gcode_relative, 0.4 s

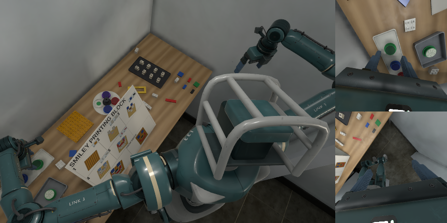R 335 -345 382, 0 0 -100, 0 -100 0, 110. L 325 620 89, 0 0 -100, -100 -4 0, 56. Base. Camera -20 289 1061, 35 -29 -89, -37 -92 15

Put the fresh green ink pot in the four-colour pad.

T2 G91 G1 X0.5 Y3.9 Z-20.0
